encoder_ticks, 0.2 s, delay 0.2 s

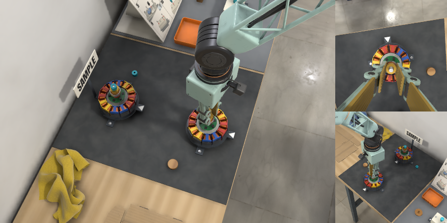R joints -11 45 97 0 38 -153, 830 154 120, 0 0 -100, 29 96 0, 26. Torso joints 165. Camera 731 649 1131, 19 -41 -89, -94 -33 -5
1925,2557,3152,2050,2484,312,26,165

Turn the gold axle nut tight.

1925,2557,3152,2050,2484,369,16,165
